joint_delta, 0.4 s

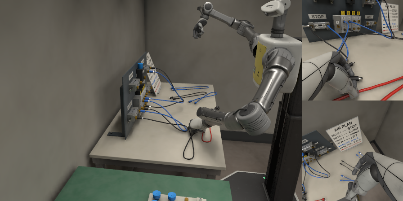R joints 11 97 12 82 -67 98 -121, 465 -499 464, -13 74 -66, 61 -47 -64, 12, tips 16 31 122, 18 71 124, 7 47 80, -11 44 71. L joints 30 63 -63 118 -150 29 -100, 441 128 4, -9 -55 -83, -99 16 0, 4, tips 17 -34 122, 19 -62 124, 7 -47 80, -11 -43 72. Torso joints 743. Base. Camera 471 1555 759, 16 -91 -37, -99 -17 0

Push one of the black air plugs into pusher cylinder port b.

R503501496499501499500499t500500500i500500499m500500500r500500500 L497497499496496497499496t501490497i502510495m500500496r500500496 B500500500
